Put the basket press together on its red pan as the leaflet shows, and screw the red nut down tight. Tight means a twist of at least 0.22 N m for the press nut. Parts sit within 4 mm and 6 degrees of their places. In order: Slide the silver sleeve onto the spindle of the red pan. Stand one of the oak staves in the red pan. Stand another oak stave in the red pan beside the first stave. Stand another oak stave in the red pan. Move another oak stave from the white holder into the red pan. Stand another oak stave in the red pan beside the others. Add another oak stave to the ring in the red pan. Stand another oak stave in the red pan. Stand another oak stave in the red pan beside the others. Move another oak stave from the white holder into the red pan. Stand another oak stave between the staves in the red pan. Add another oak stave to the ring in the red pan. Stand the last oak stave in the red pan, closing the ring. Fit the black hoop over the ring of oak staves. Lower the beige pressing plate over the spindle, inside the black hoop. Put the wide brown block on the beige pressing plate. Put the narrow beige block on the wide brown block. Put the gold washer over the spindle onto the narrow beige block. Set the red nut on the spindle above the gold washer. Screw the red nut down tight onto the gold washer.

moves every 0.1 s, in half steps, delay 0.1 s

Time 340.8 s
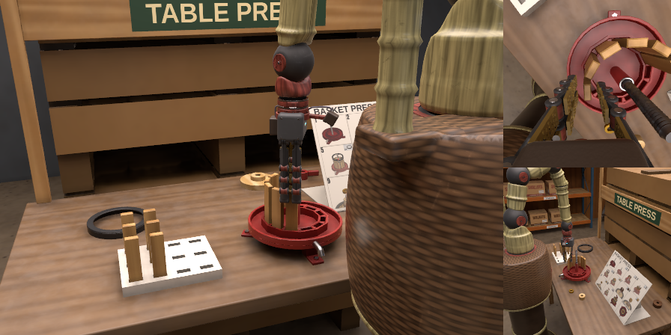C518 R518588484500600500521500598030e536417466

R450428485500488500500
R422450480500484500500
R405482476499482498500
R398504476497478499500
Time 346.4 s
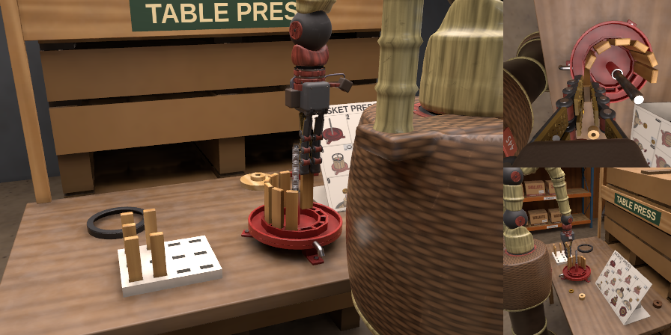C518 R527580485500600499469501595010e545410462

R505536497
R503518498
hold
R502498499
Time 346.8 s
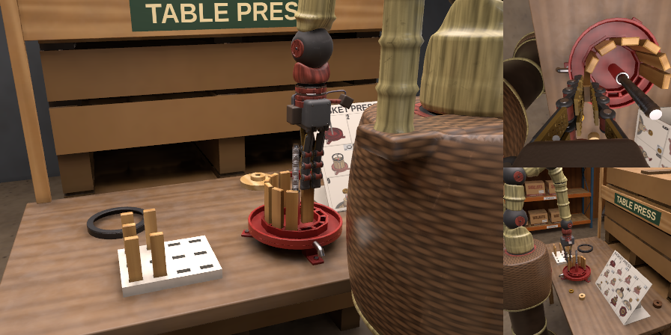C518 R528585484500600500469500595010e543414465

hold
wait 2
R503508498
R503520498500502500500
R503522498
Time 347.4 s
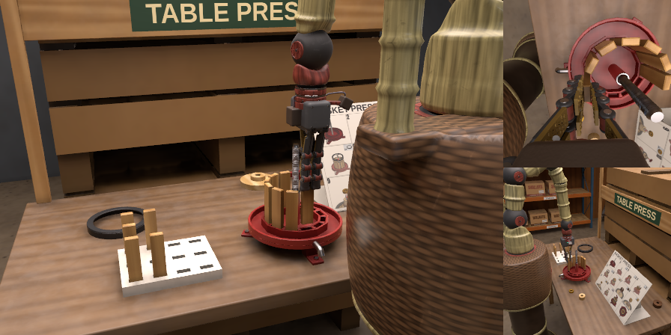C518 R528588484500600500470500595010e542416467

R500516500
R502514499
R503516498
R503514498
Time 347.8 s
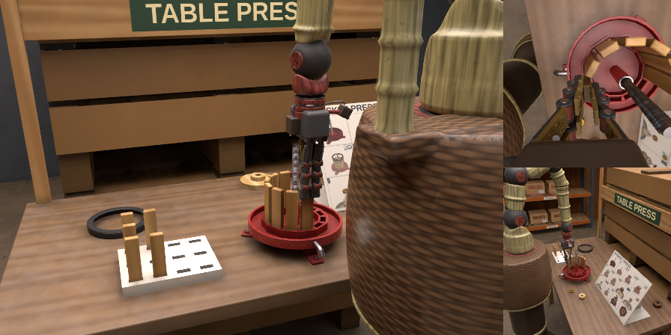C518 R528592484500600500470500595010e540420469

R502510499
hold
hold
hold
R502498499500500500520
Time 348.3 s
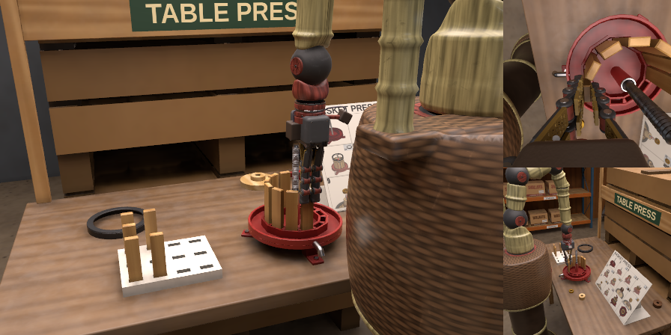C518 R528593484500600500470500595010e539421470

hold
hold
hold
R503496498
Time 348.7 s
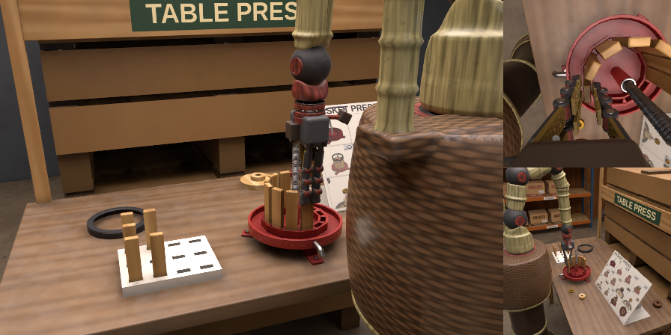C518 R528594484500600500470500595024e539421470

hold
hold
hold
R502474499
R495448499
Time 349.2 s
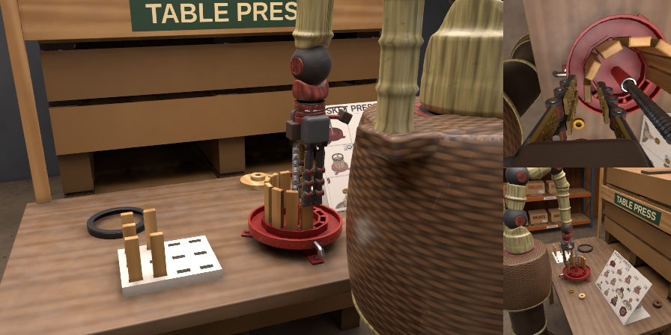C518 R528593484500600500470500595030e540420469

R474428499
R450426497
R422450497
R401480497
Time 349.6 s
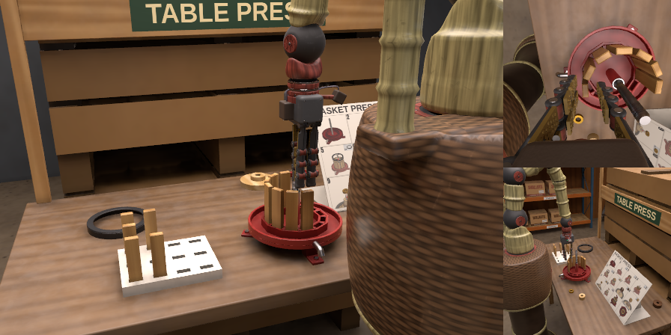C518 R520579484500600500470500595030e540410460

R394502496
R392508497498498501500
R395512494
R397512493
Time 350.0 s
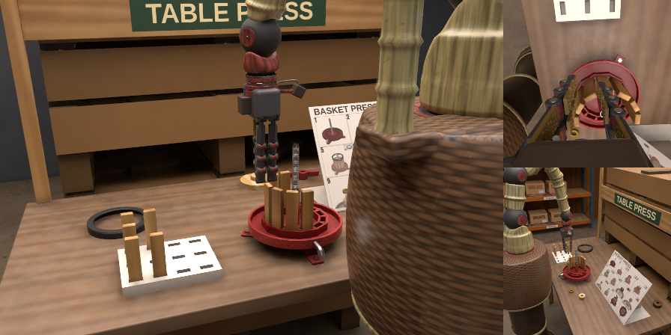C518 R498580484501600500469500595030e527415458

R397510493
R396512495
R394512496
R396512495
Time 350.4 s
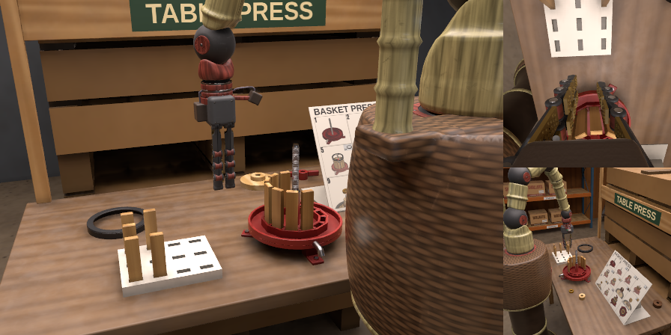C518 R475583483501600500469501595030e515422456

R396512495
R398512494
R405514495
R416516495
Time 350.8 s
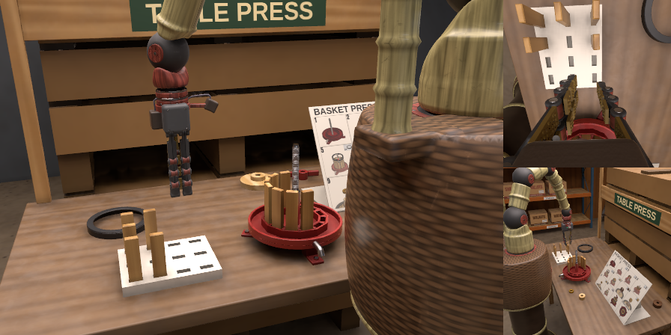C518 R453587482501600500469501595030e504431455

R442518496
R464516498
R487510498
hold
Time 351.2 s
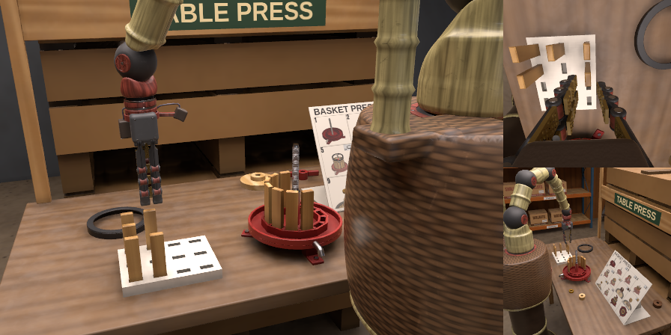C518 R441591481501600500469501595030e499437455

R503496498501498502500
hold
hold
R502512499
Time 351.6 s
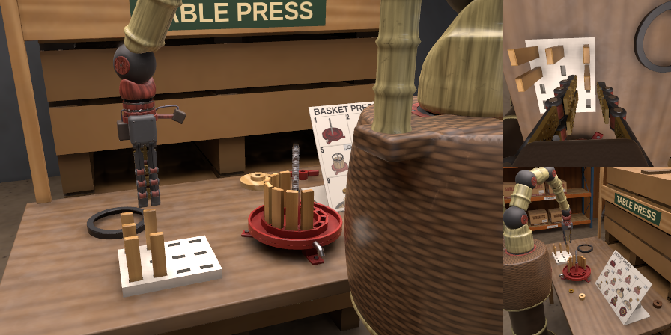C518 R441591481500600500468500595030e499437455

R502526499
R503538498
R502538499501500502470
R503532498
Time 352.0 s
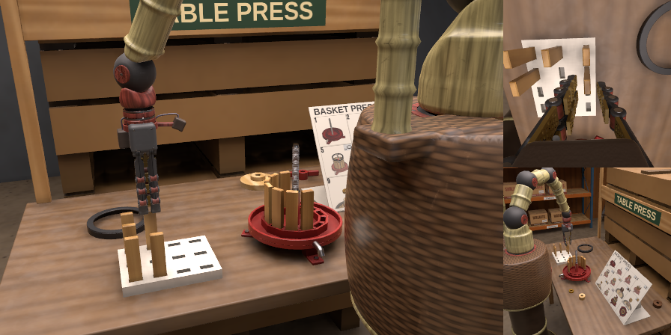C518 R441598481501600500468500595030e496443456

R502520499
R503508498
hold
hold
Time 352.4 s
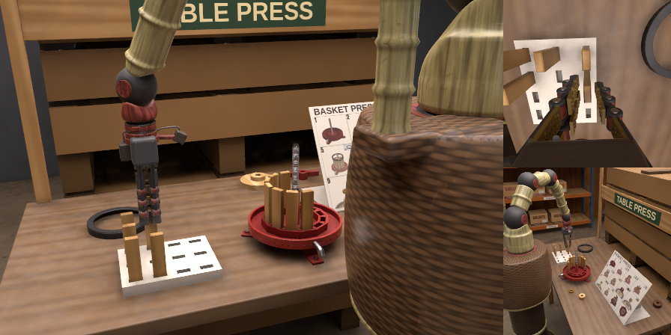C518 R441602481500600500468500595016e496446456

hold
hold
hold
R502472499
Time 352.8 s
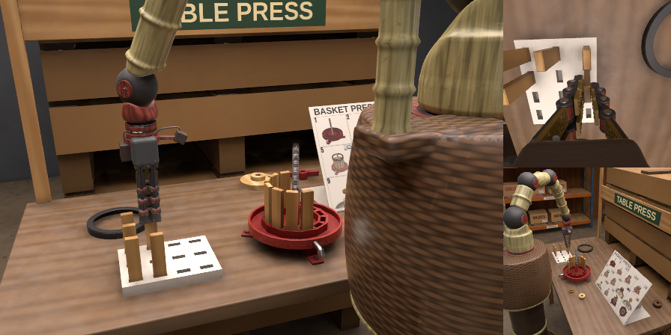C518 R441602481500600500468500595010e496446456

R504444500
R510412501500498500500
R525400499499494498500
R545402502499492498500
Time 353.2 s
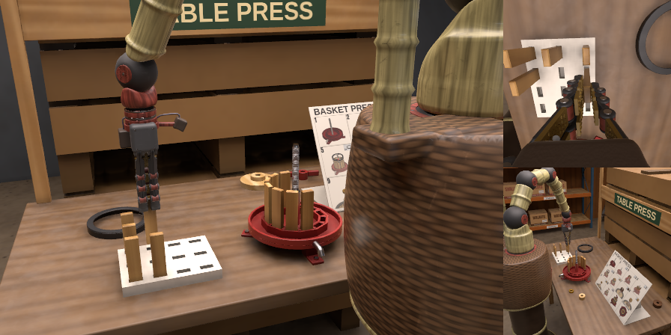C518 R442590481499600500467499594010e502433454

R569416504499490498500
R589436506499488498500
R599450508499486498500
R606462508499484498500
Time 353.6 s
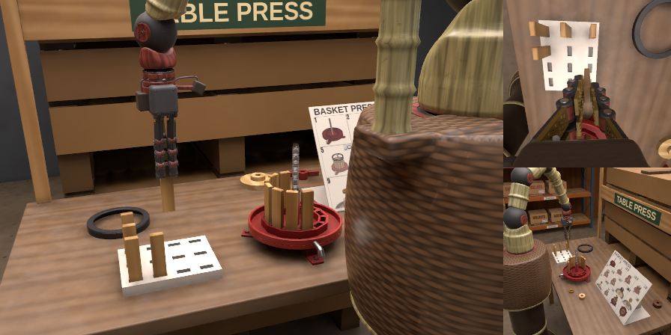C518 R457574482499600500460500591010e515418453

R606466508501484497500
R608466507501484497500
R608466507501484497500
R610466506501482497500
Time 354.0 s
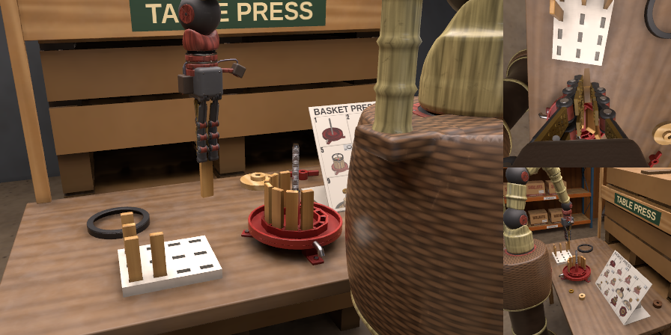C518 R479567484499600500449499586010e529408452

R608466507501482497500
R608468507499482498500
R609468509499484498500
R609466509501484497500
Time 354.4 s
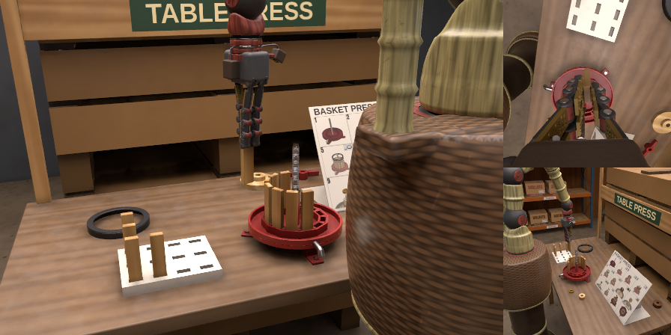C518 R501560486499600500439499579010e544400450

R608468507501484497500
R610476506501486497500
R608490507501488497500
R592528507501488497500
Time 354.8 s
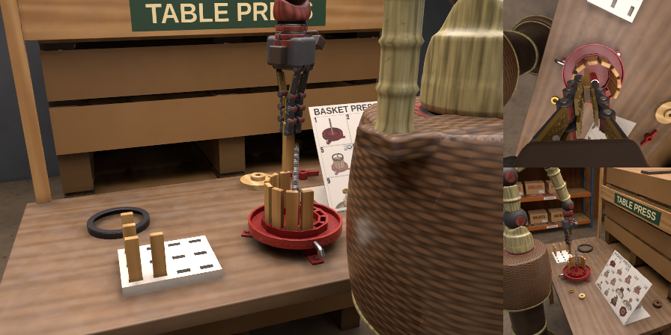C518 R523555488498600500431499572010e558394447

R568566507501490497500
R539594503500492496500
R514598501
R503588498502498499500
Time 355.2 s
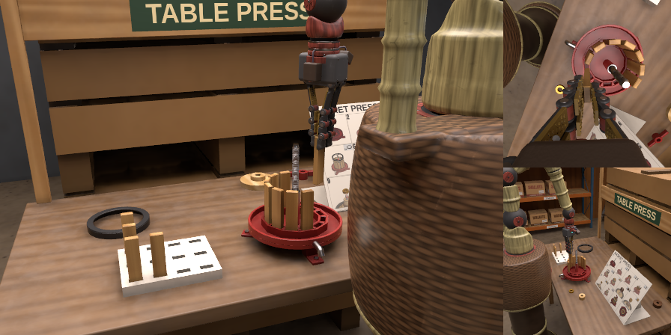C518 R535569489500600499426501567010e553404460

R502570496
R504552495
R505536497
R504518500
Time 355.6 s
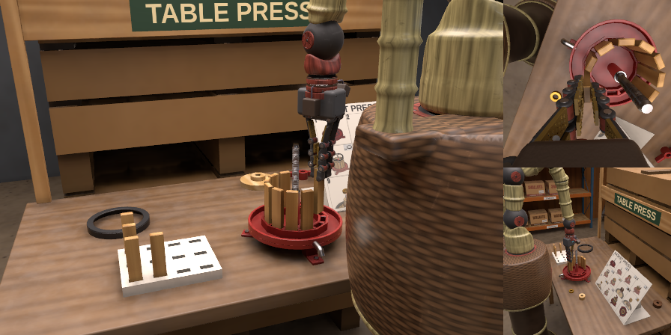C518 R535584489500600500426500567010e548414468

hold
R502498499
hold
hold
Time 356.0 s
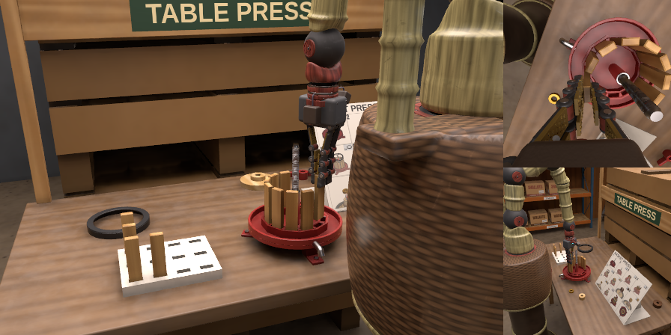C518 R535585489500600500426500567010e548414468

hold
R502508499
R502516499
R502520499
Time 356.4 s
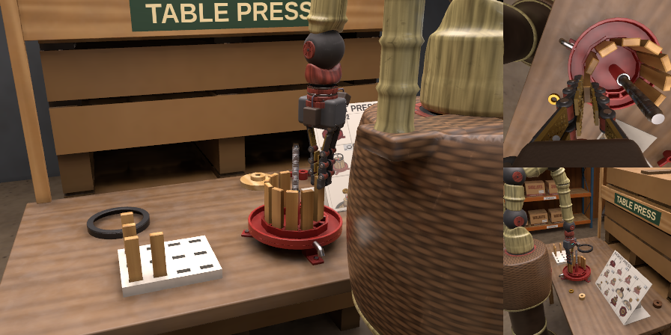C518 R535588489500600500426500567010e547416470

R502516499
R503516498
R503516498
R503514498
